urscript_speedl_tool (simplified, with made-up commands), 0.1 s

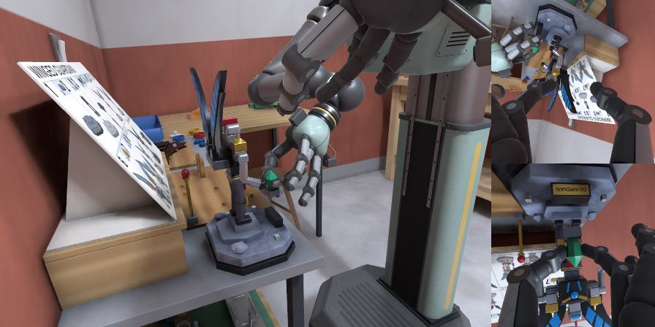R 33 227 525, -70 58 -42, 50 -2 -87, 13, tips 0 -15 143, 23 78 145, 0 16 146, -23 79 145. L 62 42 297, -45 75 48, -73 1 -69, 44, tips 0 32 145, 23 -103 129, 0 -30 147, -23 -102 129. Base. Camera 345, -3 34 94, 100 8 0

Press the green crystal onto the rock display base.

right: speedl(in_tool([0.008, 0.139, 0.074, 0.26, -0.02, 0.22]), a=5)
right: rq_move(255)
right: set_thumb([0.000, 0.000, 0.000])
right: set_index([0.000, 0.000, 0.000])
right: set_middle([0.000, 0.000, 0.000])
right: set_ring([0.000, 0.000, 0.000])
left: speedl(in_tool([0.000, 0.000, 0.000, 0.00, 0.00, 0.00]), a=5)
left: rq_move(167)
left: set_thumb([0.000, 0.000, 0.000])
left: set_index([0.000, 0.000, 0.000])
left: set_middle([0.000, 0.000, 0.000])
left: set_ring([0.000, 0.000, 0.000])
set_base([0.000, 0.000, 0.00])
